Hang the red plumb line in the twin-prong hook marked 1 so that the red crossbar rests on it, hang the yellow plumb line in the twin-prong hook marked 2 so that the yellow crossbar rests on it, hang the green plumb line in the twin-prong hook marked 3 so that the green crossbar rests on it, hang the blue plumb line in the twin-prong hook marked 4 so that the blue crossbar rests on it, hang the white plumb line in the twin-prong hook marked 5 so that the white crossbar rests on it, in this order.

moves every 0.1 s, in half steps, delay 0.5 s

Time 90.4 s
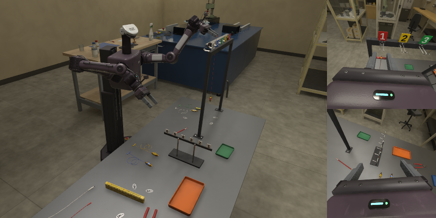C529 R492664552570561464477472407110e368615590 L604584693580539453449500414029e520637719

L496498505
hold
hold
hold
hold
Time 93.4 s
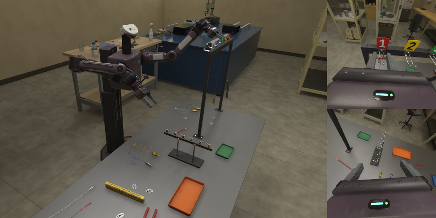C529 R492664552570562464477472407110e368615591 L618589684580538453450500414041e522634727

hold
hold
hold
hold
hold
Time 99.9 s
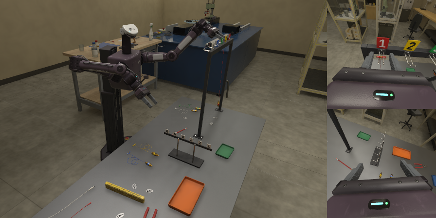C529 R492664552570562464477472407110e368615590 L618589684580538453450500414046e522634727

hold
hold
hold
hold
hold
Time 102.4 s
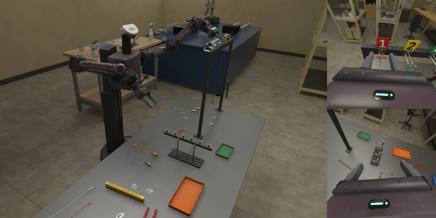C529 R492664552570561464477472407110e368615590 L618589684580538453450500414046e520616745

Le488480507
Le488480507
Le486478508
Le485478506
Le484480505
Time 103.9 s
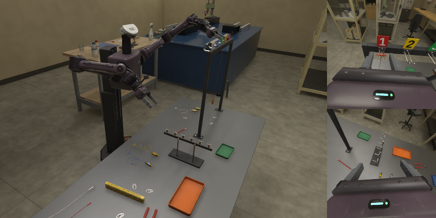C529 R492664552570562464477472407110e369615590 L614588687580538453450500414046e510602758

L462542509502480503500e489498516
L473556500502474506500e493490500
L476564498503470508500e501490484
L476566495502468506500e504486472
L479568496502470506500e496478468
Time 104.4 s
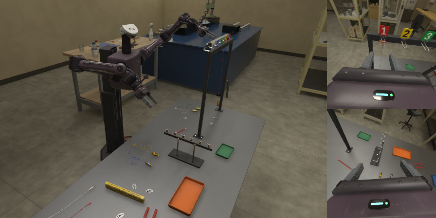C529 R492663552570561464477472407110e369615590 L599590695582539459456500410046e506604773

L480564497500476507500e494478472
L478564497500486507500e501492482
L478562497502500506500
L482560499502514506500
L482560499500524507500
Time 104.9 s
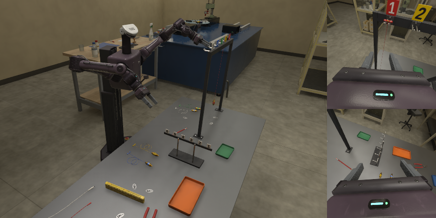C529 R492664552570562464477472407110e369615590 L593606694588543481479500402046e505602771

L479558496500530507500
L480556493502532506500
L481556494502532506500
L481554494502532506500
L482550496502530506500
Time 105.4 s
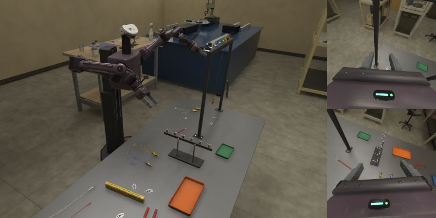C529 R492664552570562464477472407110e369615590 L588625692585549481478500403046e506605774

L485540496501524504500
L489530498501518502500
L493516500501512502500
L496508501
hold
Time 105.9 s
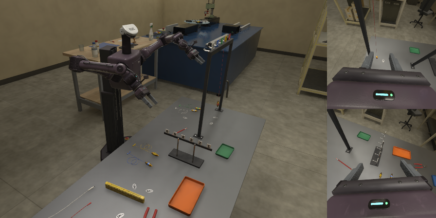C529 R492664552570562464477472407110e369615590 L583640690573555458450500413046e505616786

hold
hold
hold
hold
L498498501
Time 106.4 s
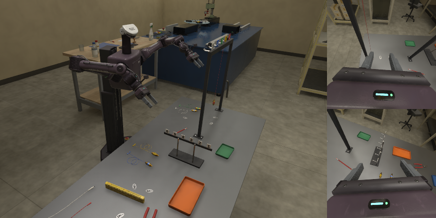C529 R492664552570561464477472407110e369615590 L581645689568556452443500418046e505619789

hold
L498498501
L498498501
hold
hold
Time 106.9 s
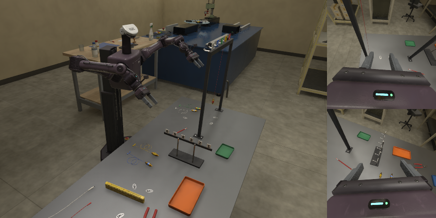C529 R492664552570562464477472407110e369615590 L581645689568556452443499418046e505619789

B499499498
B495493490
B489484477
B482475462
B475467449
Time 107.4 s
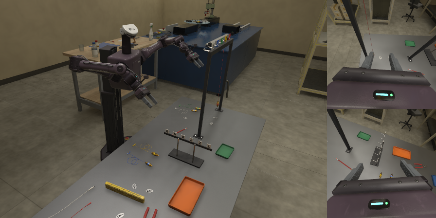C529 R492664552570562464477472407110e369615590 L582645689568556452443499418046e505619789

B470460439
B466456433
B464454429
B464454428
B466456431
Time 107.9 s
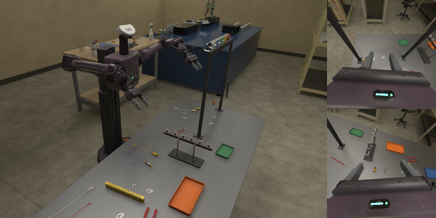C529 R472663541566562458469471409110e356615589 L574646670563556446436499423046e505619779

B469460437
B473465445
B479472456
B486481470
B493490485
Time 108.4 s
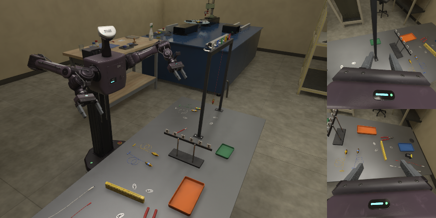C529 R396664513552561441444472422110e296615594 L530645607546556431417500445046e495619729

hold
hold
hold
hold
hold
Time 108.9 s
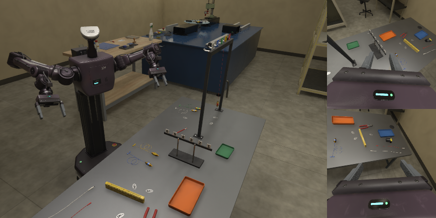C529 R356664509543561434433472431110e269615603 L502645582535556425410500457046e486620708

hold
hold
hold
L501500503
R498496504 L498496504
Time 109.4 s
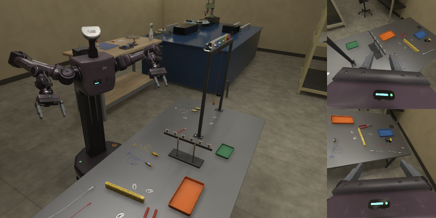C529 R357664509543562434434472431110e269615603 L503645583535556425410499457046e486619708

R498488504e502490496 L498488504e501490498
R498474504e500476496 L498474504e501476498
R499462502e501462494 L498462504e501462498
R499452502e502456494 L498452504e499456497
R499446502e502456496 L501446503e500456496
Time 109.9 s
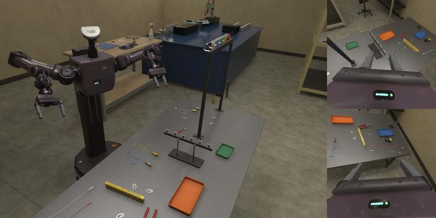C529 R357664509543562434434472431110e269615603 L503645583535556425410499457046e486619708

R498450504e502458496 L499452502e500458496
R498454504e502458496 L499456502e499458497
R499462502e501460494 L499460502e501460498
R499460502e501458494 L498458504e501460498
R501456503e501458494 L498458504e501458498
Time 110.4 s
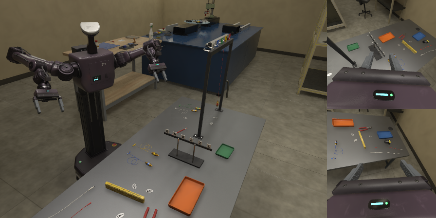C529 R357654509543562434433472431110e269608603 L503636583535556425410500457046e486612708

R500454504e502458496 L500456504e501458498
R498456504e502458496 L501458503e501460498
R498460504e502460496 L499460502e501460498
R499468502e501462494 L498468504e501464498
R499482502e501470494 L498480504e502474501
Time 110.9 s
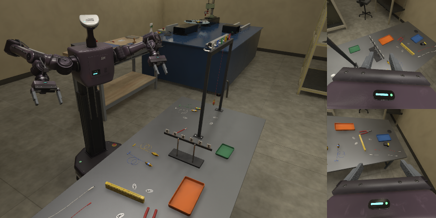C529 R357641509543562434433472431110e269594603 L503623583535556425410500457046e486598708

hold
hold
hold
hold
R498496504
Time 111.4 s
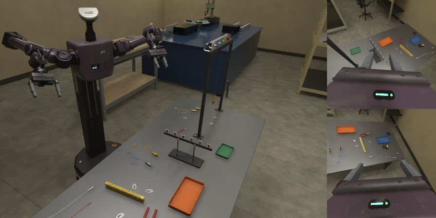C529 R357632509543562434433472431110e269584603 L503613583535556425410499457046e486588708

hold
hold
hold
hold
hold
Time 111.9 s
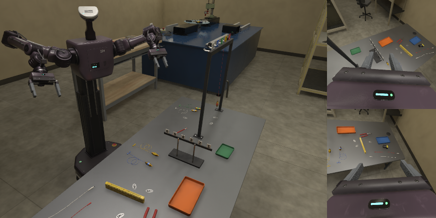C529 R357632509543562434433472431110e269584603 L503614583535556425410499457046e486588708

hold
L498500504500500500497
L495506502
L489518500500496500500
L484530497500494500500
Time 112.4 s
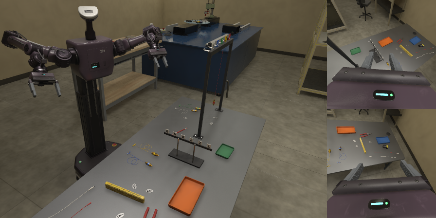C529 R357632509543562434433472431110e269584603 L503614583535556425410499457046e486588708

L473548493500492500500
L463566490500490500500
L457578488500488500500
L453584488500486500500e505504448
L451588487502486501500e502502435
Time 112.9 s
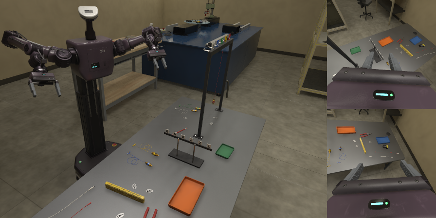C529 R357632509543561434433472431110e269584603 L501617582537556426411500455043e486588707

L451586487502486501500e500508426
L453588488500486500500e496512420
L453588488500486500500e492518414
L453588488502486501500
L451588487502486501500
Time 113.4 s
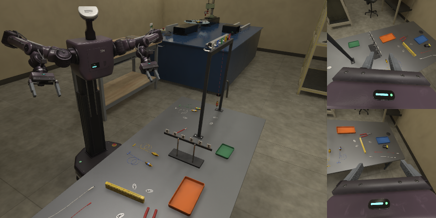C529 R357632509543561434433472431110e269584603 L489639578545557431416500445043e488590694

L451588487500486500500
L453588488500486500500
L453588488502486501500
L451586487500486500500e448556414
L451586487500486500500
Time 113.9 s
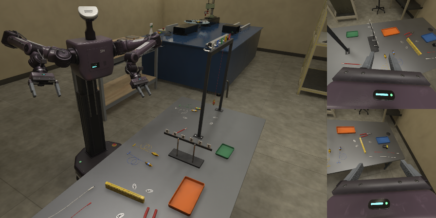C529 R357632509543562434433472431110e269584603 L478661574553558438424500435043e486594676

L453588488502486501500e434554426
L453588488502486501500e428548430
L455586489500486500500e427558442
L462584488499488502500e435568463
L471584487499490502500e449568478
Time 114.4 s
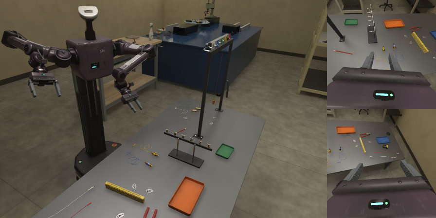C529 R357632509543562434433472431110e269584603 L463688569561558446434500425043e473612646

L486582487500492500500e459564489
L497580486500496500500e473562501
L510572487e488554512
L516562487e495546515
L517546492499500502500e499532513
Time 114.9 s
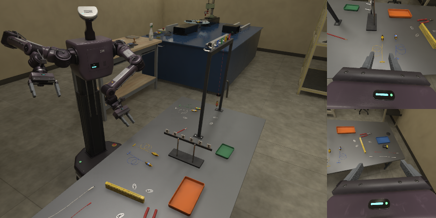C529 R357632509543561434433472431110e269584603 L452713565567559455444500417043e455628633

L513532495e500524511
L508518497e499512506
L504508502
hold
hold
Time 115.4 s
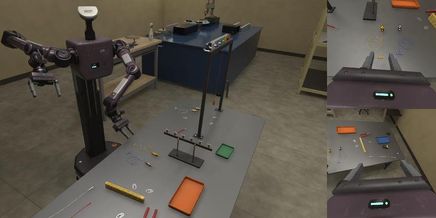C529 R357632509543562434434472431110e269584603 L454732561568559457446500416043e451642635

hold
hold
hold
hold
L502504501
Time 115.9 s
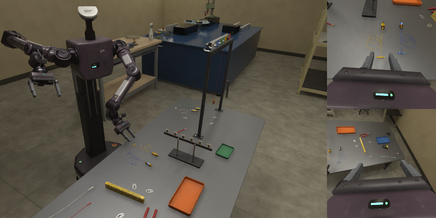C529 R357632509543561434433472431110e269584603 L455734560568559456446500416043e451644636

L507512499500498500500
L510520498e487518501
L511526496500498500500e489524506
L511526496500498500500e486526507
L510520498e488518503
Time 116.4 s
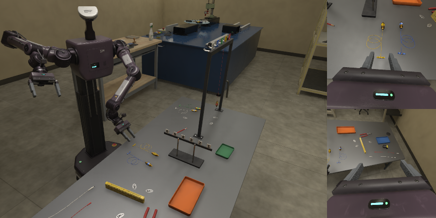C529 R357632509543562434433472431110e269584603 L455735560567559456446500416043e451644636

L507516499e488514502
L506512501500500500500e492512503
L504508502
L504504502
L502504501
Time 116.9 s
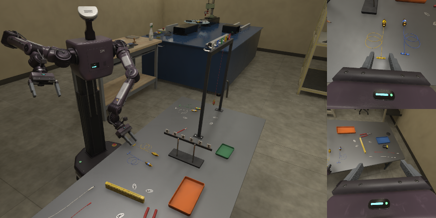C529 R357632509543562434433472431110e269584603 L458741558569559458448500415043e449648637

L501504503
hold
L501500503500498500479e498508504
hold
L501500503500500500500
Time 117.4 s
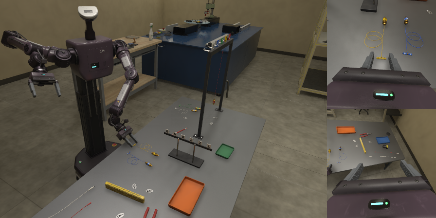C529 R357632509543562434433472431110e269584603 L459744558569559458448500415043e447650638

hold
hold
hold
hold
hold
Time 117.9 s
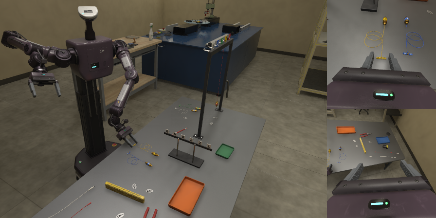C529 R357632509543562434433472431110e269584603 L459744557569559458448500415030e447651638

L500500504500500500490
hold
hold
hold
L500496504
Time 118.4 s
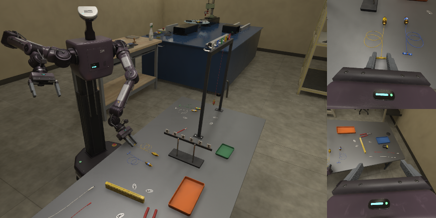C529 R357632509543562434433472431110e269584603 L459744557569559458448500415029e447651638

L498488506
L492470508
L487450510
L495432507
L507418499
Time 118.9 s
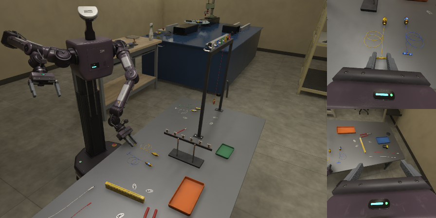C529 R357632509543562434433472431110e269584603 L459744558569559458448500415029e448651639

L523410488499498497500
L532406481498498495500
L538402477
L538402477497500497500
L538402477497500497500
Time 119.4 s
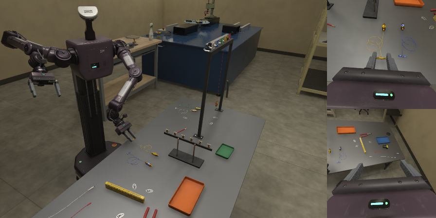C529 R357632509543561434433472431110e269584603 L458730558569559458448500415029e456646641

L538402477498500495500e516456494
L538402477498498495500
L536404477497498497500
L538404477497500497500
L537410481497500497500
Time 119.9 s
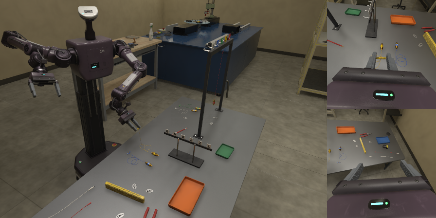C529 R357632509543562434433472431110e269584603 L467706553571557457448500415029e462639642

L524442491
L507478499
hold
hold
hold
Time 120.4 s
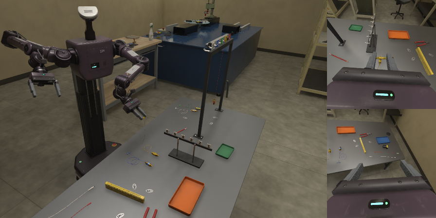C529 R357632509543562434433472431110e269584603 L478678545573553456448500414029e466626641

L516458494499500497500
L532418481
L538400477496498498500
L537402479497500497500
L537402479498500495500
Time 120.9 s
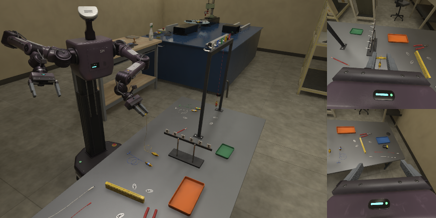C529 R357632509543562434433472431110e269584603 L479675544573552456449500414029e466625641

L538402477497500497500
L538402477497500497500
L535402480497500497500
L531404483497500497500
L528406486497500497500
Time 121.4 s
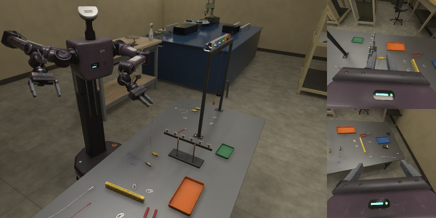C529 R357632509543562434433472431110e269584603 L488653539575550456449501414029e467615640

L518414495497500497500
L507424503
L503438508
L503450512
L505458513
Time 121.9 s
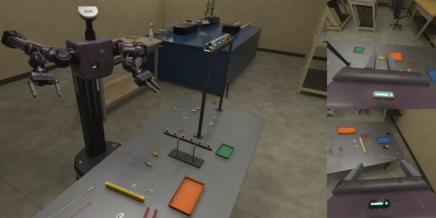C529 R357632509543562434433472431110e269584603 L498627532576547455449500414029e463602638

L504460511
L494468513
L483476519
L476480525
L476486531
